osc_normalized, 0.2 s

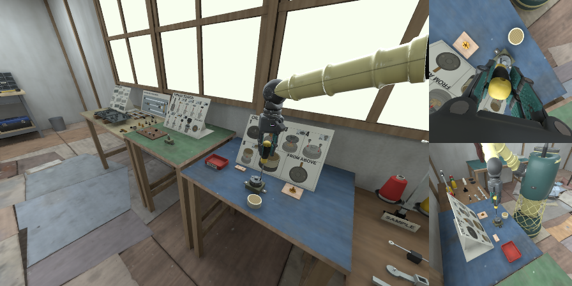R 736 -184 221, 0 0 -100, 6 100 0, 31. Base. Camera 142 4 552, 89 4 -46, 5 -100 0

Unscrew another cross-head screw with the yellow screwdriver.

[0.007, -0.002, 0.000, 0.006, -0.001, 0.663, 0.61, 0.000, 0.000, 0.000]
